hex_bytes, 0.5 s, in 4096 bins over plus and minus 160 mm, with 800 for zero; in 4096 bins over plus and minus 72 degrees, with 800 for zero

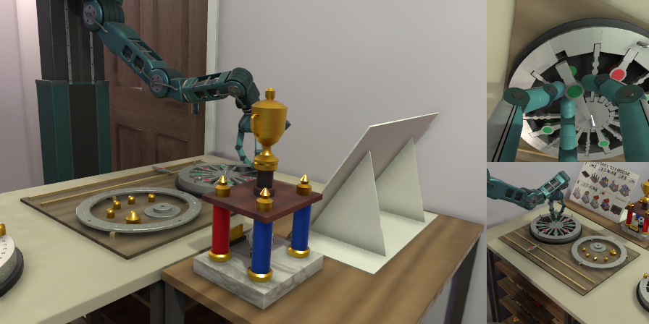R 41 275 1119, 0 100 -1, -73 -1 -68, 18, tips 0 -12 152, 23 14 155, -11 7 152. Base. Camera 353, 1 24 97, 100 -5 0

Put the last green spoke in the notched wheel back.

8037E48CA7FA7EF813FA4800800800800800800800800800800800800
